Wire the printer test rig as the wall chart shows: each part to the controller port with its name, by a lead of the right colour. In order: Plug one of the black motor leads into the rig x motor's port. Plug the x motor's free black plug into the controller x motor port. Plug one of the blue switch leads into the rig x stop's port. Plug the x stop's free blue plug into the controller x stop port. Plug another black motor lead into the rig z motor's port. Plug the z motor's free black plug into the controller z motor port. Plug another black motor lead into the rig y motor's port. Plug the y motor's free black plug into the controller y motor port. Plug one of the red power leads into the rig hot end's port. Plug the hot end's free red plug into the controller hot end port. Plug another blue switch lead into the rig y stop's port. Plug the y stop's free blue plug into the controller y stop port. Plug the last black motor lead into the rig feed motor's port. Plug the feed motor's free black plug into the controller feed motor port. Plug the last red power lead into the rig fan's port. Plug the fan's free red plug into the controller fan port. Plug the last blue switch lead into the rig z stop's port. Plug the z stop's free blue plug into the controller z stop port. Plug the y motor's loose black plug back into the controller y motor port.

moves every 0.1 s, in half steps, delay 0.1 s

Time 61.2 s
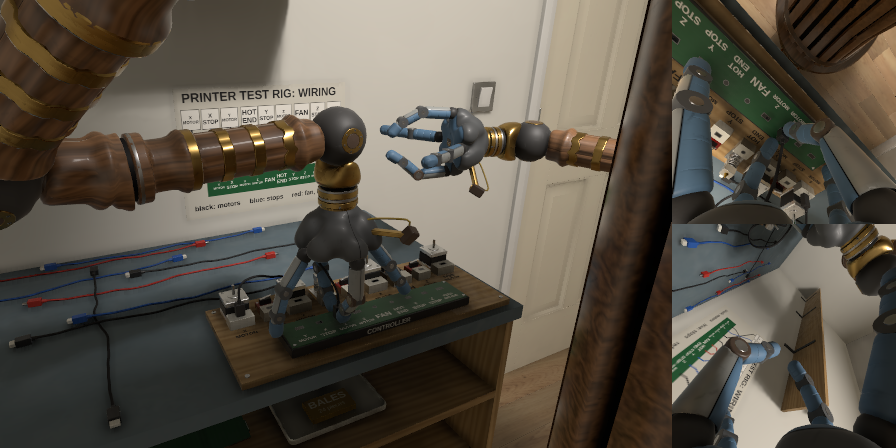C521 R531544480401500487500400500023t500479679i646500658m500522679r356500660e675540416 L503598419502600500546500411018t500512678i628500671m501475679r392500679e418524357

R500500498 L498498498t500512499m500506498
R512498504 L500486498t500512499i497500501m500507497
R524498508 L502472498t500506499i495500502m499508496
R530498511e510492502 L514464504t500499501i494500502m499502499e502490524
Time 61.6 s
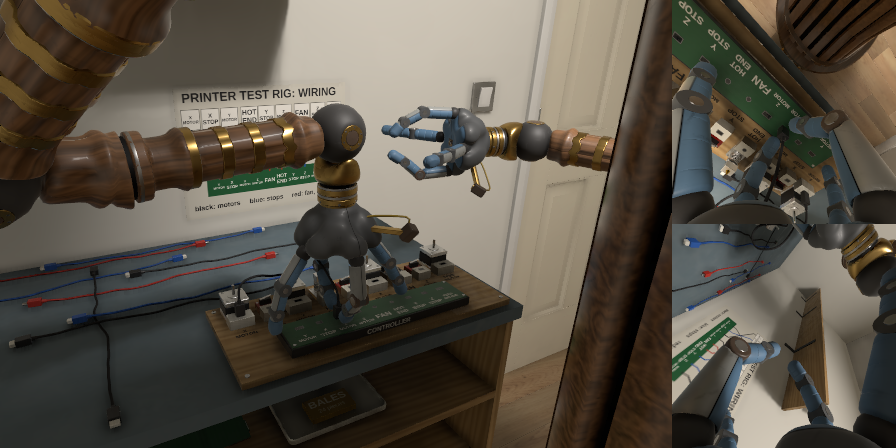C521 R533544482401500487500400500023t500479679i646500658m500522679r356500660e675540416 L503596419502600501546500411025t500525676i623500674m501480676r392500679e418524357

R524498508 L520470506t500497502i493500503m499497502
L512486504t500497502i493500502m500496503
Li493500502m500496503
Li493500502
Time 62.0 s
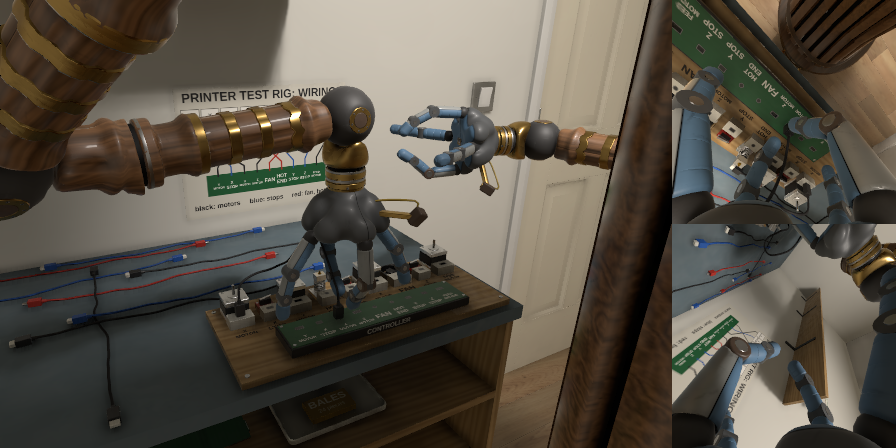C521 R537544483401500487500400500023t500479679i646500658m500522679r356500660e677539416 L506592420502600501546500411024t500522679i612500678m500479678r392500679e419523361

L498498496i493500502
R502498498 L508480502i493500501
R506498500 L520454508i494500501
L518444506500502502500i494500500
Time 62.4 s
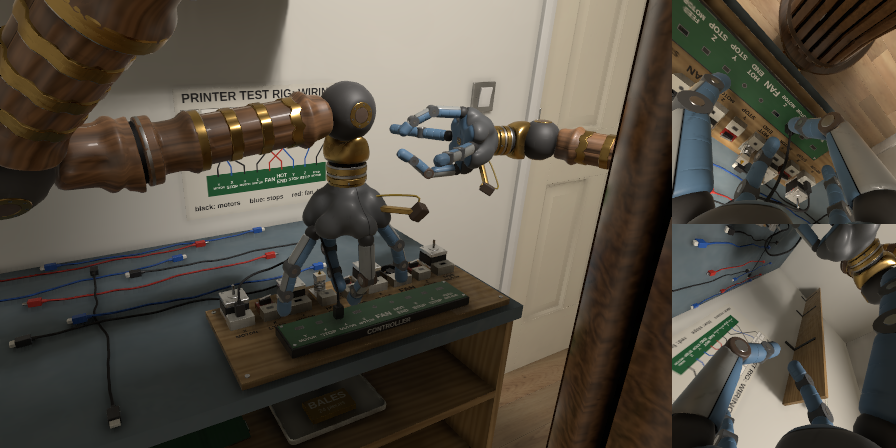C521 R537544483401500487500400500023t500479679i646500658m500522679r356500660e677539416 L507588421502600501546500411025t500522679i605500680m500478679r392500679e419523362

R502500500 L508444502500502504500i494500500
L500446500i494500500e493466536
L496444502i493500500e481442542
L488432518502500500500i493500500e477438536
